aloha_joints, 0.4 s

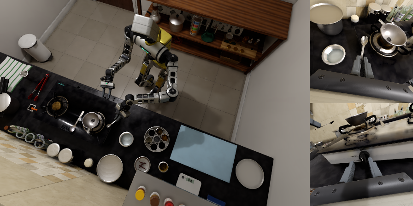R joints 20 4 -17 103 -151 47 -13, 579 -37 61, 80 54 -26, 55 -83 -5, 40. L joints 100 43 -92 84 -110 59 40, 652 221 187, 70 -9 -71, -13 -99 0, 8. Torso joints 347. Base. Camera 654 614 1309, -24 -23 -94, -68 74 -1
[1.752, 0.759, -1.598, 1.469, -1.921, 1.037, 0.694, 0.07, 0.347, 0.072, -0.301, 1.795, -2.640, 0.824, -0.227, 0.36, 0.347, 0.000, 0.000, 0.000]

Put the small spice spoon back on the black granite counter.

[1.753, 0.762, -1.649, 1.627, -2.143, 1.239, 1.159, 0.05, 0.382, 0.162, -0.261, 1.966, -2.613, 1.078, -0.162, 0.63, 0.347, 0.000, 0.000, 0.000]
